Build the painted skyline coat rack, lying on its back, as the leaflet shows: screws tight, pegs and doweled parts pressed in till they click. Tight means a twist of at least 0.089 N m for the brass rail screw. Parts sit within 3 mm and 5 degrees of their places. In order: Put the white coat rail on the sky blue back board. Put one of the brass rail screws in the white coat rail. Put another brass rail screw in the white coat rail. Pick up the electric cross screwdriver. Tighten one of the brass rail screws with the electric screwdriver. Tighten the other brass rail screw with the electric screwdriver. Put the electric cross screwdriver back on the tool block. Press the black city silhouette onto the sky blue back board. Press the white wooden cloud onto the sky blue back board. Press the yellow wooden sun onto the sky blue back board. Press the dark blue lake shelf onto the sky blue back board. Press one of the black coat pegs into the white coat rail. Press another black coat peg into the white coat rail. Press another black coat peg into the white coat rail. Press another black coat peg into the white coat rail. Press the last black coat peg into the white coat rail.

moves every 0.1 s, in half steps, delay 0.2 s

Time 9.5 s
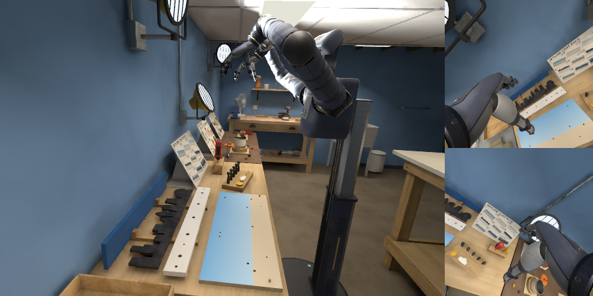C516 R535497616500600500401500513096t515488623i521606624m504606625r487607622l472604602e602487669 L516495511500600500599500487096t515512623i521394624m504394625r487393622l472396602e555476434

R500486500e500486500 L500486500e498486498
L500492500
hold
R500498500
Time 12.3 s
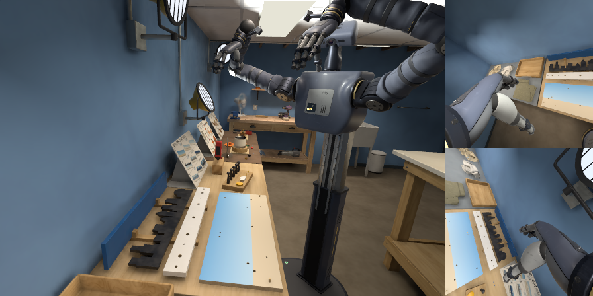C516 R508492519500600500423500437096t515488623i521606624m504606625r487607622l472604602e515484604 L572491433500600500577500563096t515512623i521394624m504394625r487393622l472396602e655472408

B500500579
B500500575
B500500572
B500500568
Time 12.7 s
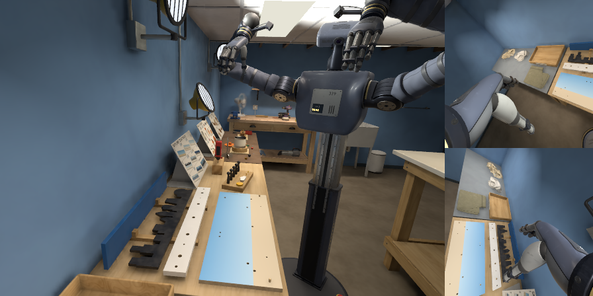C516 R516493489500600500440500420096t515488623i521606624m504606625r487607622l472604602e503483574 L598491421500600500560500580096t515512623i521394624m504394625r487393622l472396602e685472417

B500500563
B500500557
L498500502 B500500552
B500500546
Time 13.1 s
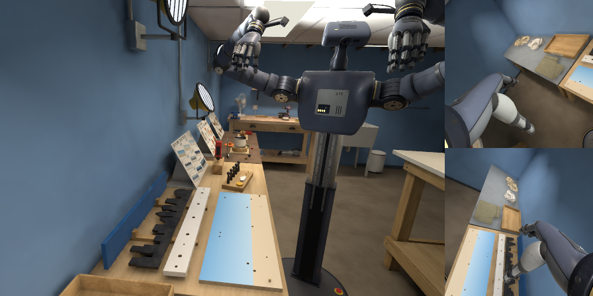C516 R528493467500600500457500410096t515488623i521606624m504606625r487607622l472604602e498483547 L621491416500600500543500590096t515512623i521394624m504394625r487393622l472396602e707472429

R498500504 B500500539
B500500532
B500500525
B500500518
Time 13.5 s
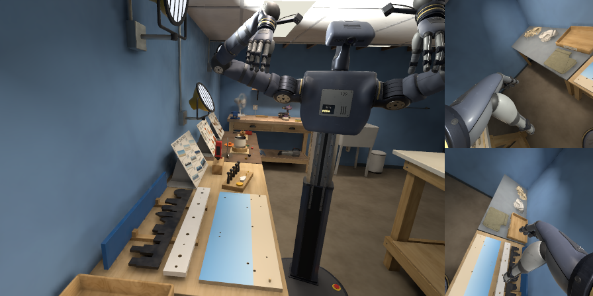C516 R537493455500600500468500405096t515488623i521606624m504606625r487607622l472604602e498484531 L636491415500600500532500595096t515512623i521394624m504394625r487393622l472396602e719472439

R498500502 L496500500 B500500511
B501500504
B507500500
B518500499
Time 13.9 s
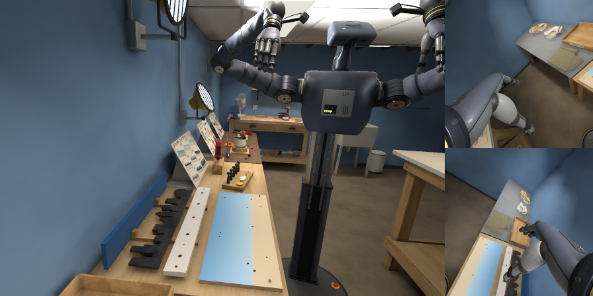C516 R540493451500600500472500404096t515488623i521606624m504606625r487607622l472604602e498484526 L640491415500600500528500596096t515512623i521394624m504394625r487393622l472396602e723472442

B530500500
L497504486 B540500500
R495504482 B548500500
B555500500
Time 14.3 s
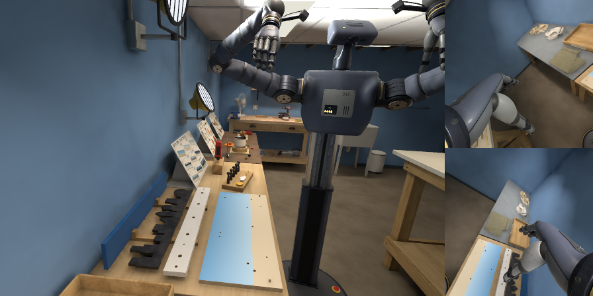C516 R537492441500600499472499404096t515488623i521606624m504606625r487607622l472604602e494484514 L637490406500600499528501596096t515512623i521394624m504394625r487393622l472396602e719472430

B560500500
B563500500
B564500500
B563500500
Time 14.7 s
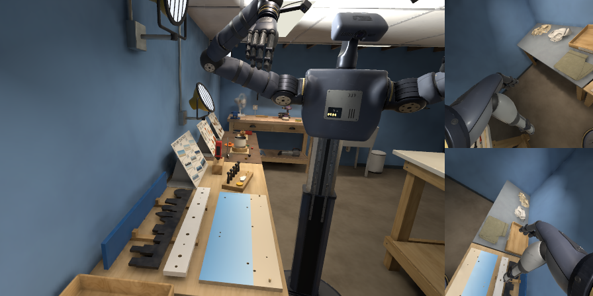C516 R530492418500600500472500404096t515488623i521606624m504606625r487607622l472604602e489484496 L630491383500600500528500596096t515512623i521394624m504394625r487393622l472396602e714472412

B560500500
B554500500
B547500500
B539500500
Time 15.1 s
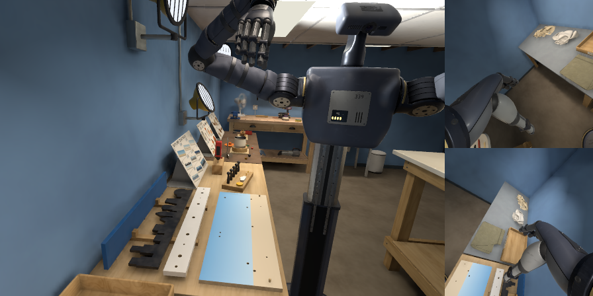C516 R521493389500600500472500404096t515488623i521606624m504606625r487607622l472604602e480484465 L622491353500600500528500596096t515512623i521394624m504394625r487393622l472396602e705472381

B529500500
B517500500
hold
B501500496
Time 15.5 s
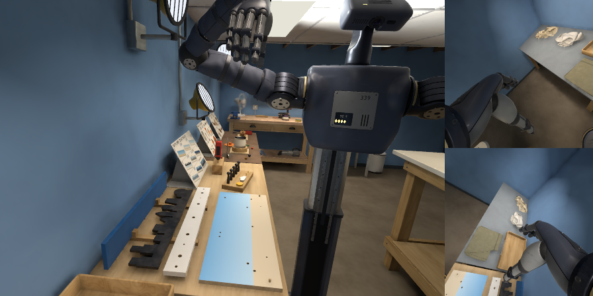C516 R517493376500600501472501404096t515488623i521606624m504606625r487607622l472604602e476484452 L618491341500600501528499596096t515512623i521394624m504394625r487393622l472396602e701472368

B500500489
B500500480
B499500472
R494504496 L492502495 B500500465
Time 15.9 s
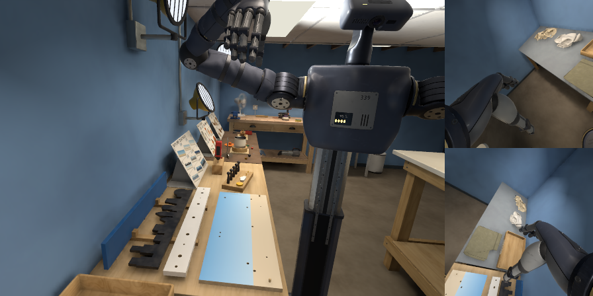C516 R516492381500600500469500405096t515488623i521606624m504606625r487607622l472604602e476484456 L615491342500600500531500595096t515512623i521394624m504394625r487393622l472396602e698472365

B500500459
R498500504 B500500453
B500500446
B500500440
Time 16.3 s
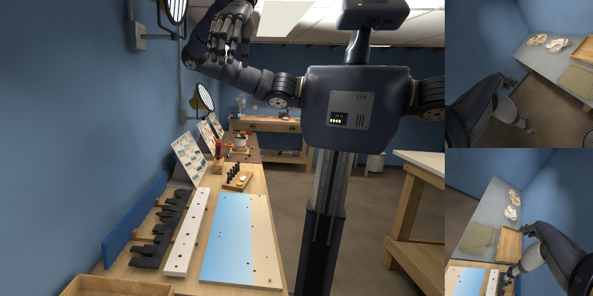C516 R506493392500600500458500409096t515488623i521606624m504606625r487607622l472604602e476484473 L599491342500600500542500591096t515512623i521394624m504394625r487393622l472396602e685472356

B500500435
R498500500 L498500500 B500500431
B500500427
B500500423
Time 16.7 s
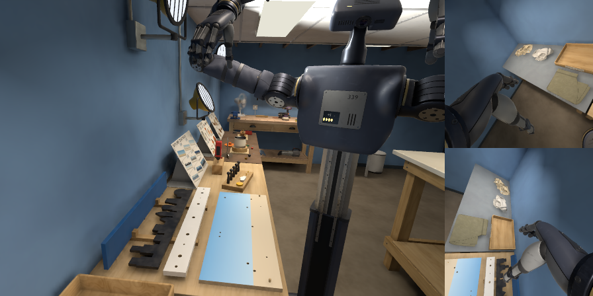C516 R495492415500600500441500419096t515488623i521606624m504606625r487607622l472604602e481484499 L577491347500600500559500581096t515512623i521394624m504394625r487393622l472396602e663472344

L500498502 B500500420
R502498504 B500500419
B500500418
B500500417
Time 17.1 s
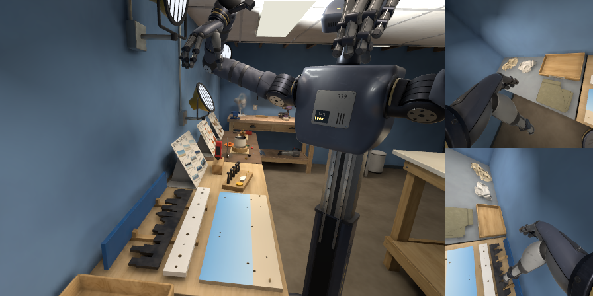C516 R486492444500600500423500436096t515488623i521606624m504606625r487607622l472604602e493484530 L550491359500600500577500564096t515512623i521394624m504394625r487393622l472396602e633472335

B500500416
B500500417
B500500419
L502500502 B500500422
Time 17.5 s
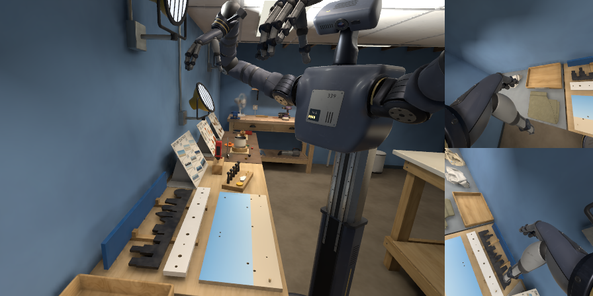C516 R486492477500600500410500457096t515488623i521606624m504606625r487607622l472604602e514484557 L526491378500600500590500543096t515512623i521394624m504394625r487393622l472396602e601472334

R502500500 B500500424
B500500428
B500500432
B500500438
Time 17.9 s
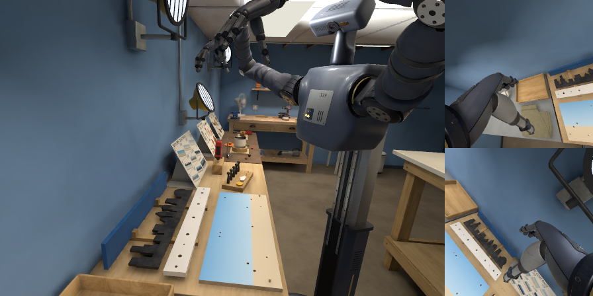C516 R493492506500600500402500479096t515488623i521606624m504606625r487607622l472604602e539484578 L509491400500600500598500521096t515512623i521394624m504394625r487393622l472396602e571472340

B500500443
B500500449
L502500496 B500500455
R500500496 B500500462
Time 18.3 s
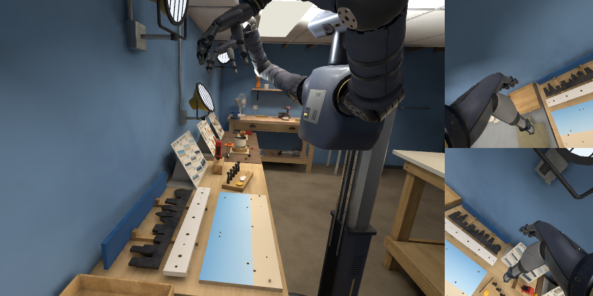C516 R502493526500600500400500497096t515488623i521606624m504606625r487607622l472604602e560484589 L500491420500600500600500503096t515512623i521394624m504394625r487393622l472396602e550472349

B500500469
B500500476
B500500484
R498500498 L500500496 B500500492
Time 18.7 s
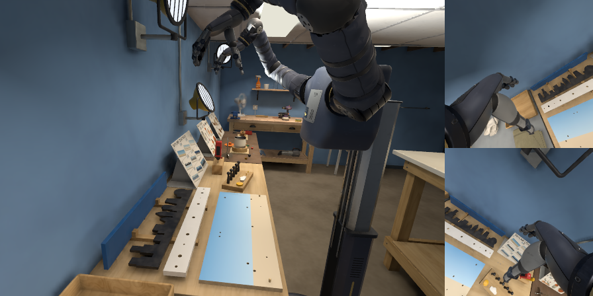C516 R508493536500600500400500506096t515488623i521606624m504606625r487607622l472604602e570484593 L496491430500600500600500494096t515512623i521394624m504394625r487393622l472396602e541472354

hold
hold
hold
hold
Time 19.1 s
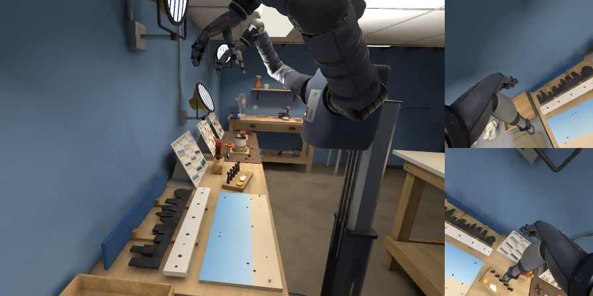C516 R510493538500600500400500508096t515488623i521606624m504606625r487607622l472604602e574484594 L496491432500600500600500492096t515512623i521394624m504394625r487393622l472396602e538472356

hold
hold
R496520500t500505501i500495501m500495500r500495500l500497502 L496520500t500496501i500505501m500505500r500505500l500503502
R490544497 L492544495
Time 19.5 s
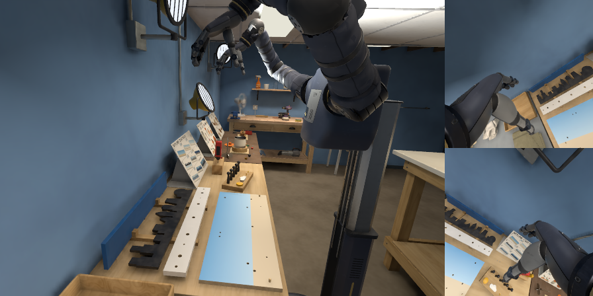C516 R510493538500600500400500508096t515488623i521606624m504606625r487607622l472604602e574484594 L496491432500600500600500492096t515512623i521394624m504394625r487393622l472396602e538472356

R482570495i500494501m500495500r500495500l500497502 L486572493i500506501m500505500r500505500l500503502
R478590493t500504500i500496500m500495500r500495500l500496502 L480592493t500495500i500504500m500505500r500505500l500504502
R474606492t500506501m500499500 L478608493t500489502i500505501m500502500e495546480
R474616494t500517502i500493501m500496500 L478616493t500497500i500501500m500503500l500502501e495548480
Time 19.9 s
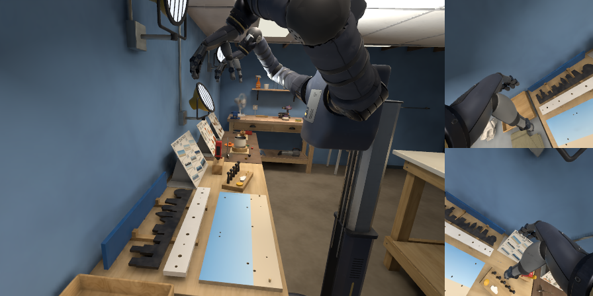C516 R507504537500600500400500508092t515493624i521599626m504601625r488601622l472601604e574488595 L494502431500600500600500492093t515508624i521401625m504399625r488399622l472399604e537476354

R474618494t500501500i500500499m500498500 L480620493t500489501i500505500m500503500e493552483
R476618492i500501500 L480620495t500503499i500499499m500501500e491552489
R474620492 L480620495e491552491
R472620492 L480620493i500497500e490554495
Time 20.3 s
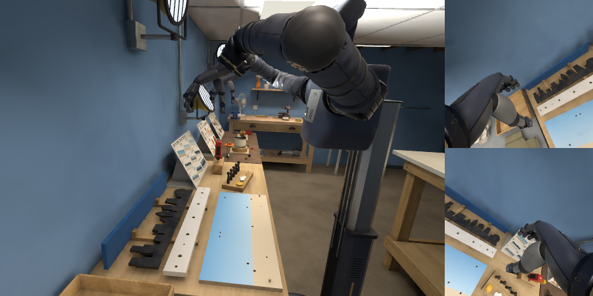C516 R501533535500600500400500508082t515500625i521596625m504597625r488598622l472598606e574498597 L488531429500600500600500492078t515498625i521406626m504403625r488402622l472401605e535490349

R472620492 L480620493e490556497
R472618494t500499500 L480620495e490552499
R474618494e469532488 L480620495e488552505
R474618494e467534488 L480620495e487554507
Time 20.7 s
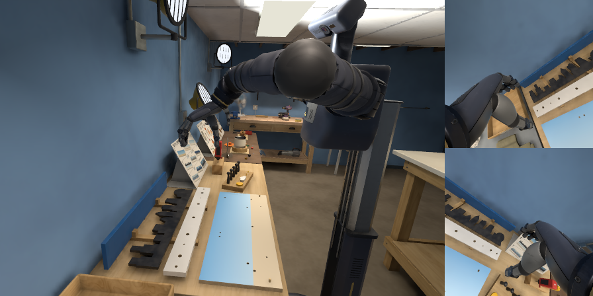C516 R496556534501600500400501508085t515497624i521597626m504597625r488598622l472598606e570503597 L485554428500600500600500492086t515504624i521403625m504402625r488402622l472402605e534499349

R472618494 L480620495
R472620492 L478620495
R472618492e460546475 L478620495e487554515
R472618494e460546473 L478620493e487552521
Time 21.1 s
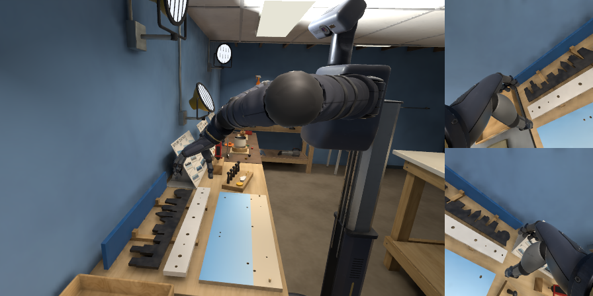C516 R489585532501600500400501508086t515496624i521597626m504597625r488598622l472598606e561514593 L480584427501600500600499492086t515504624i521403626m504402625r488402622l472402605e530514351

R470618494500500502500e462554469 L478618495e488556523
R472620494e464560465 L478618493e490560527
R472618494e465562459 L476618492e490562531
R472616494e469564456 L476616492e492564536
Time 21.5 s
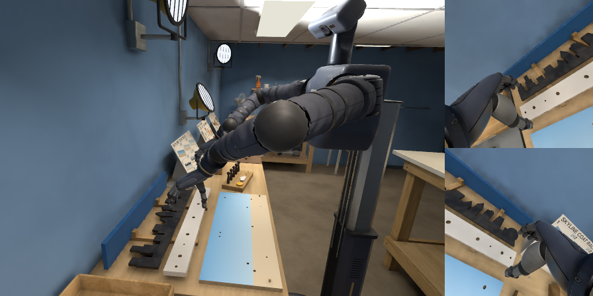C516 R484611530501600500400501507086t515496624i521597626m504597625r488598622l472598606e552526586 L475611425501600500600499492086t515504624i521403626m504402625r488402622l472402605e528526356

R474604494e475562456 L478606493500498502500e494560536
R476588496e481554461 L480590495e498552534
R482564497 L486564497e498538526
R490540499 L492538499
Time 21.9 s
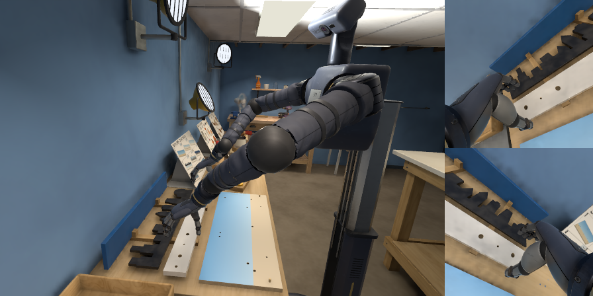C516 R479634529501600500400501507086t515496624i521597626m504597625r488598622l472598606e547538577 L471634424501600500600499492086t515504624i521403626m504402625r488402622l472402605e526539364

R496518500 L496518500
R498504500 L498506500
hold
hold
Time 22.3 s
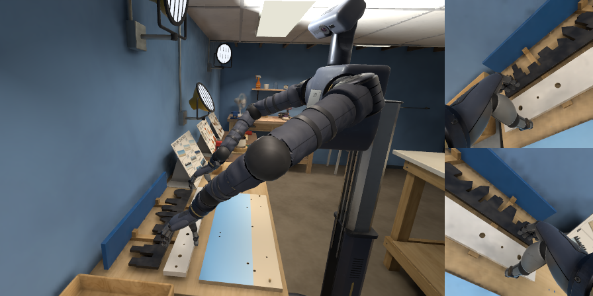C516 R477640529500600500400500507086t515496624i521597626m504597625r488598622l472598606e546542574 L470640424500600500600500493086t515504624i521403626m504402625r488402622l472402605e526542366

hold
R500514502 L502514502
R502530506 L502528504
R502536504 L502534504
R500532502 L500534504
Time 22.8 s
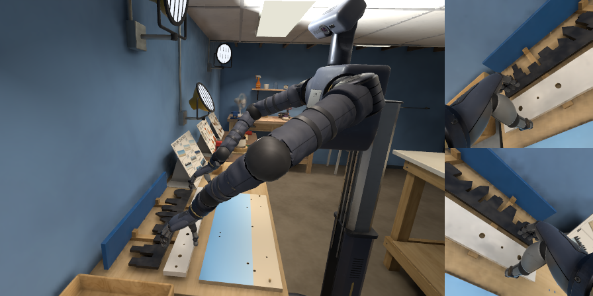C516 R477642529500600500400500508086t515496624i521597626m504597625r488598622l472598606e546544573 L470642424500600500600500493086t515504624i521403626m504402625r488402622l472402605e527544368

R500528500 L500530502
R500524500 L500522500
R500514500 L502512500
hold
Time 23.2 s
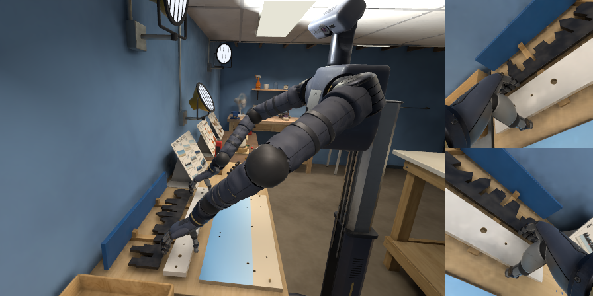C516 R477648529500600500400500508086t515496624i521597626m504597625r488598622l472598606e546548571 L470648425500600500600500493086t515504624i521403626m504402625r488402622l472402605e527548370

hold
Rt500504500i500496500m500496500r500496500 L500500498t500495500i500503500m500504500r500504500l500502501
Rt500505500m500495500r500495500l500499500 Lt500494500i500504500m500505500r500505500
Rt500505500i500496500m500495500r500495500 Li500504500m500505500r500505500l500503501
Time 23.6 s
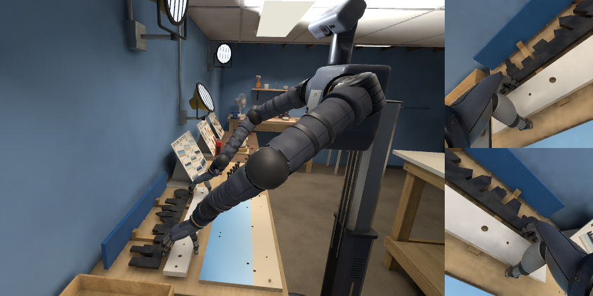C516 R477650529500600500400500508084t515497624i521596626m504596625r488597622l472598606e546549570 L470650425500600500600500493085t515503624i521404626m504403625r488403622l472402606e527549371

Rt500505500i500496500m500495500r500495500l501500500 L500500500t500495500i500504500m500505500r500505500l501503501
Rt500505500i500496500m500495500r500495500l501494503 Lt500495500i500504500m500505500r500505500
Ri500496500m500495500r500495500l501486504 Lt500495500i500504500m500505500r500505500l500506502
Rt500499500i500496500m500495500r500495500l500493502 Lt499500500i500504500m500505500r500505500l500511502
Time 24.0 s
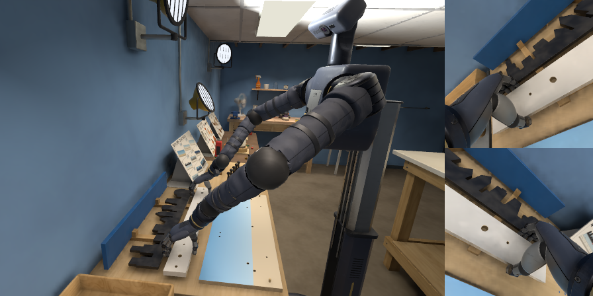C516 R477650529500600500400500508072t515503624i521590626m504590625r488590622l472597606e546549570 L470650424500600500600500493072t515496624i521409626m504410625r488410622l472406607e527549371

Ri500496500m500501500r499500500l500498501 Lt500499500i500499500m500501500r499500500l500507502
Ri500496500m500501500r500501500l500496500 Lt500487500i500504500m500502500r500501500
Rt500502500i500501500m500499500r500500499l500496500 Lt501474498i500510500m500504499r500502500
Rt500513501i500496500m500496500r500499500 Lt502467496i500515499m500507499r501504500l500499500
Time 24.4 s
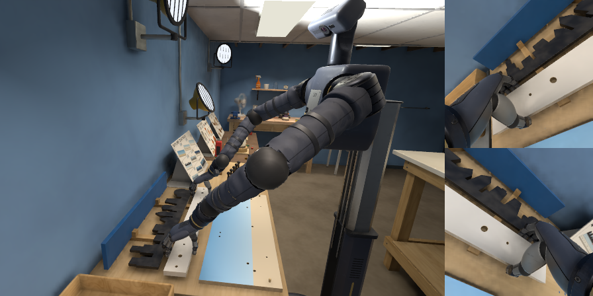C516 R477650529500600500400500508072t515501624i521587626m504589625r487588622l473588609e546549570 L470650424500600500600500493071t515496624i521411626m504411625r487411622l472414609e527549371

Rt501524499i500490500m500493499r500497500 Lt502470497i500515500m500508499r500505500
Rt501531497i500484499m500491499r500495500 Lt502469496i500517499m500511499l500501500
Ll500502500
Ri499483499m500489499l500499500 Lm500510499
hold
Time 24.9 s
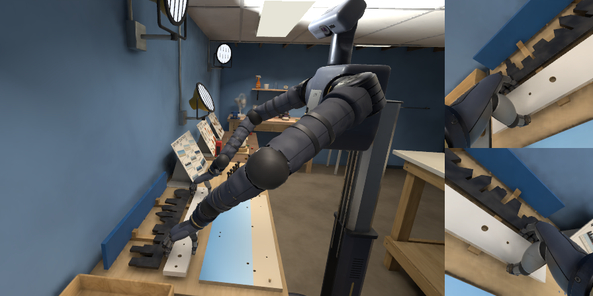C516 R477650529500600500400500507067t515505625i521587625m504587625r487588621l473584609e546549570 L470650424500600500600500493067t515494624i521412625m504411625r487411622l472415609e527549371

Rt501529497
R502496500m500490499 L500496500
R504482498 L504482500
R512466499500500500500e503474518 L512466499e497478482
R540466497e516476529 L538466497e506476468
R571474493e532488536 L567476495e521488459
R591488490500502500500e542500537 L583486492500502500500e529498458
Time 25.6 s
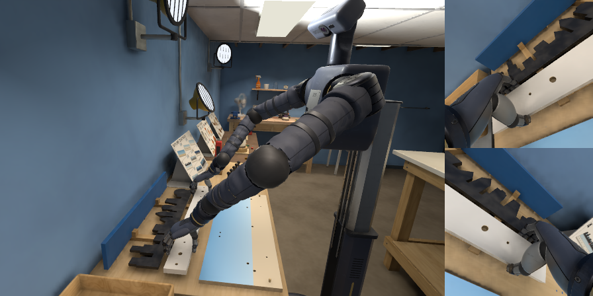C516 R478647529500600500400500507067t515505625i520587625m504587625r487587621l473584609e547546572 L471646424500600500600500493067t515494624i521412625m504411625r487411622l472415609e527547369

R595494490e542504531 L587494490e531502462
R593500490500502500500e542506527 L589500490e532506466
R591500490e541508523 L587500492e532508468
R591500490500502498500e539508521 L587502492e532510470
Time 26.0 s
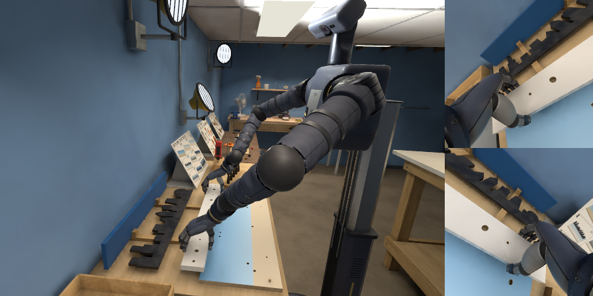C516 R498643527499600500400499508067t515505625i520587625m504587625r487587621l473584609e557546581 L489643423499600500600500491067t515494624i521412625m504411625r487411622l472415609e535546358

R591500490e537508519 L589500492e534510474
R591500490e537508515 L589500490e534508476
R591502492e537508513 L589500490e534510478
R587502492e533510510 L585502492e531512482
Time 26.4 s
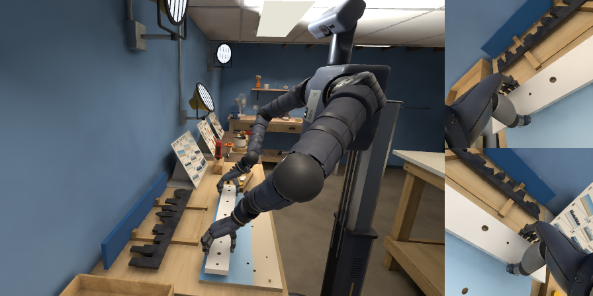C516 R518643525500600500400500509067t515505625i520587625m504587625r487587621l473584609e566548585 L508643421500600500600500491067t515494624i521412625m504411625r487411622l472415609e542548352

R577502493e530510508 L579502493500500500500e527512486
R557502494e522508505 L559502494
R538502497e514506503 L538502497
R518502497 L518502497
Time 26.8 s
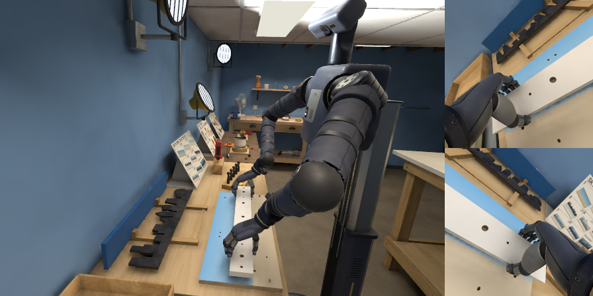C516 R536644524500600500400500509067t515505625i520587625m504587625r487587621l473584609e572550587 L526644419500600500600500491067t515494624i521412625m504411625r487411622l472415609e548551349

R508502499 L508502499500500498500t503469495i499516499
hold
L500498500
hold
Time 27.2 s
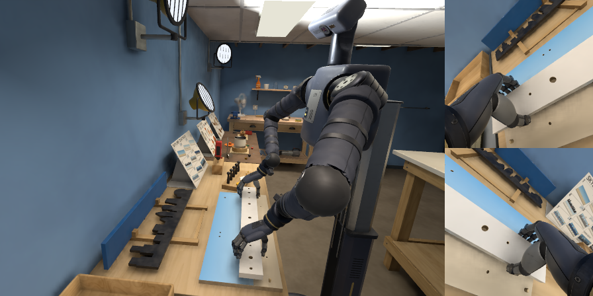C516 R540644523500600500400500509067t515505625i520587625m504587625r487587621l473584609e573550587 L530644419500600500600500491067t515494624i521412625m504411625r487411622l472415609e549551349

hold
hold
R522500498 L520500497
R544500495 L544502495
R561502494 L563504494
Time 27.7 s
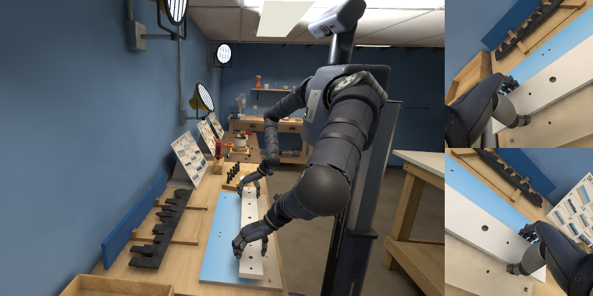C516 R541644523500600500400500509067t515505625i520587625m504587625r487587621l473584609e574550588 L531644418500600500600500490067t515494624i521412625m504411625r487411622l472415609e549552349

R565504492 L565506494e522514498
R550510495 L548510495502498500500e514512501
R528516498 L526516498
R510518499 L510518499
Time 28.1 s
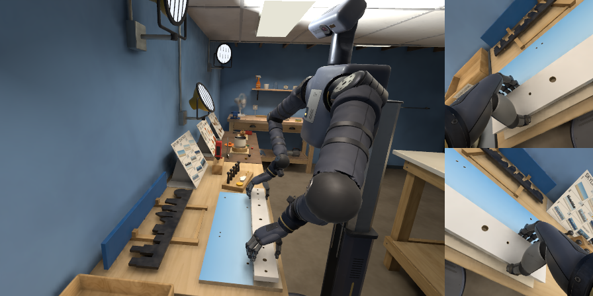C516 R553645522500600500400500509067t515505625i520587625m504587625r487587621l473584609e579553587 L544646417500600500600500491067t515494624i521412625m504411625r487411622l472415609e554554348

R500516500 L502516500
R500514500 L500514500
R502512500e492506493 L500512500
R502506500t500530497i500484499r501495500
